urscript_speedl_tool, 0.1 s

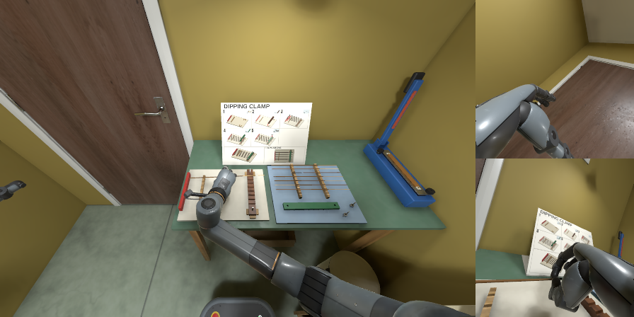R -59 573 433, -4 77 63, 51 -53 68, 0, tips 17 39 107, 24 51 109, 6 44 66, -13 41 59. L -483 256 184, 10 -10 99, 97 24 -8, 96, tips 17 13 122, 29 -106 123, 6 -107 125, -18 -107 121. Base. Head 0 46. Camera 649, 0 73 69, 100 0 0

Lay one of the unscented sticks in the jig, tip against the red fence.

speedl(in_tool([0.017, 0.002, 0.050, 0.49, -0.24, 0.10]), a=5) # right
rq_move(255) # right
set_thumb([0.000, 0.000, 0.000]) # right
set_index([0.000, 0.000, 0.000]) # right
set_middle([0.000, 0.000, 0.000]) # right
set_ring([0.000, 0.000, 0.000]) # right
speedl(in_tool([0.000, 0.000, 0.000, 0.00, 0.00, 0.00]), a=5) # left
rq_move(0) # left
set_thumb([0.000, 0.000, 0.000]) # left
set_index([0.000, 0.000, 0.000]) # left
set_middle([0.000, 0.000, 0.000]) # left
set_ring([0.000, 0.000, 0.000]) # left
set_base([0.000, 0.000, 0.00])
set_head([0.00, 0.00])
